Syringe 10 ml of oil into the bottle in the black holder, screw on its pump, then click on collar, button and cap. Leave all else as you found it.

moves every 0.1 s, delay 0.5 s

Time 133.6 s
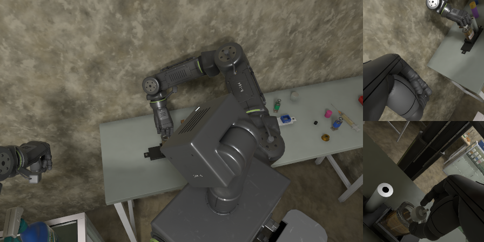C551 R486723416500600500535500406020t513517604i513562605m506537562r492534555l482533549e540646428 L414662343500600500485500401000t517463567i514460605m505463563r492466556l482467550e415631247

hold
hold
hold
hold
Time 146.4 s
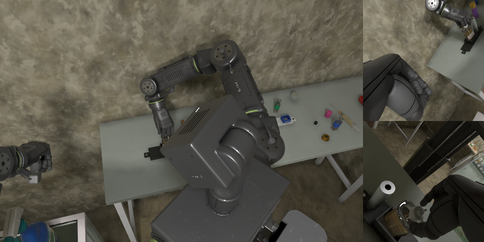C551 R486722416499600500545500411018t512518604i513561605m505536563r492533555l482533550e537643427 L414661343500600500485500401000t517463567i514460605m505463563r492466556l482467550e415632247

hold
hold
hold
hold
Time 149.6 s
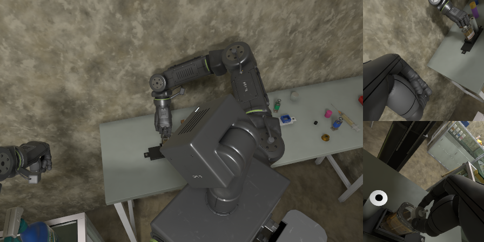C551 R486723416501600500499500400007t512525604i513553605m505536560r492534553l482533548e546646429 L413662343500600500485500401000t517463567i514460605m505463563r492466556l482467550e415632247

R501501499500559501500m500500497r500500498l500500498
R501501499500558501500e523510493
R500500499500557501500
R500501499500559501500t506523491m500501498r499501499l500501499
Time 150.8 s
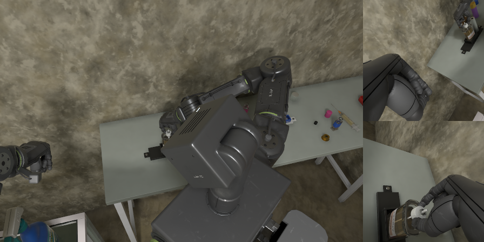C551 R487723417501600498417502556008t512525604i515553605m505538553r491534548l482534544e577657425 L414662343500600500485500401000t517463567i514460605m505463563r492466556l482467550e415631247

R502500503503541498500e439459481
hold
hold
Rt507524490r500501499
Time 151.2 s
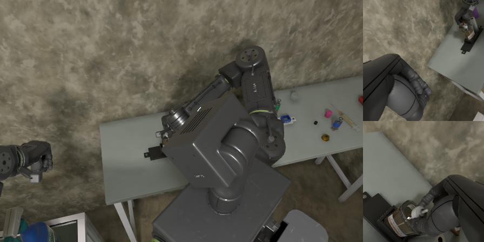C551 R486723416498600497469502595008t512525604i515553605m505538552r492535547l482535543e557650429 L414661343500600500485500401000t517463567i514460605m505463563r492466556l482467550e415631247

R502500500
hold
hold
hold
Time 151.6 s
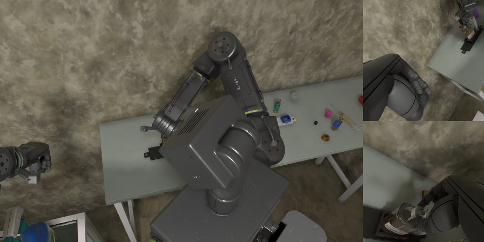C551 R486723416499600500513500599008t512525604i515553605m505538552r492535547l482535543e535633424 L413662342500600500485500401000t517463567i514460605m505463563r492466556l482467550e415631247

hold
hold
hold
hold
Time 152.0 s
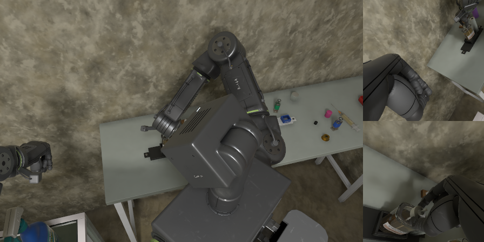C551 R487723417499600500513500599008t516525604i515553605m505538552r492536547l482535543e534633424 L414661343500600500485500401000t517463567i514460605m505463563r492466556l482467550e415631247

Rt502524491
hold
hold
hold
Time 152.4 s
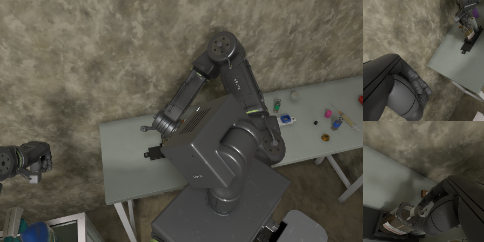C551 R487723417500600500513500599008t516525604i515553605m505538552r492536547l482535543e534633424 L414661343500600500485500401000t517463567i514460605m505463563r492466556l482467550e415631247

hold
hold
hold
hold
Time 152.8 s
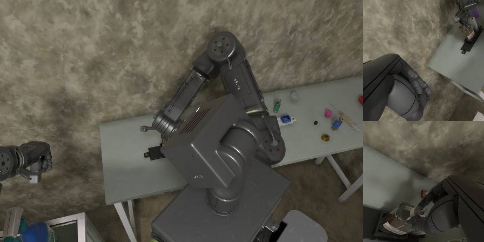C551 R487723417500600500513500599008t516525604i515553605m505538552r492536547l482535543e534633424 L414662343500600500485500401000t517463567i514460605m505463563r492466556l482467550e415631247

hold
hold
hold
hold
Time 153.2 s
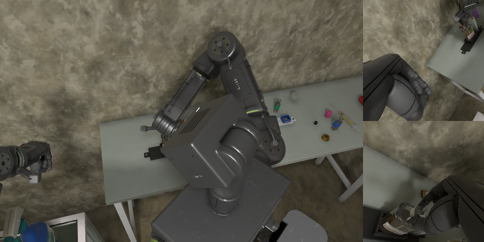C551 R487723417500600500513500599008t516525604i515553605m505538552r492536547l482535543e534633424 L414662343500600500485500401000t517463567i514460605m505463563r492466556l482467550e415631247

hold
hold
hold
R501500500500500499500t501513496i501487496e496497498
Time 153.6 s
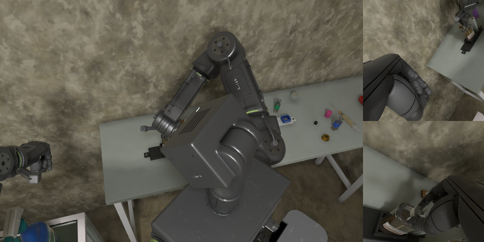C551 R487723417500600500513500599008t516525604i515553605m505538552r492536547l482535543e534633424 L414662343500600500485500401000t517463567i514460605m505463563r492466556l482467550e415631247

R501500499t500499500i500499500e494494496
Ri500501500e494494496
Rt500499500i500501500
R501499499499495500500t500499500i500502500e498494497
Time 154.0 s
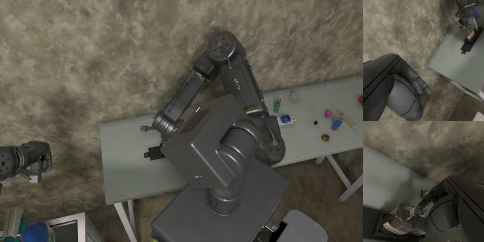C551 R487723417500600500513500599008t516525604i515553605m505538552r492536547l482535543e534633424 L414662343500600500485500401000t517463567i514460605m505463563r492466556l482467550e415631247

R501499500499488500500t500497500i500502500
R501499500500469500500t500494500i500506499m500499504r500500502l500499503
R501500500500451500500t498495500i499505499m500500505r500499503e548510513
R502500499500438500500t498497500m500500506r500498506l500499505e573524517
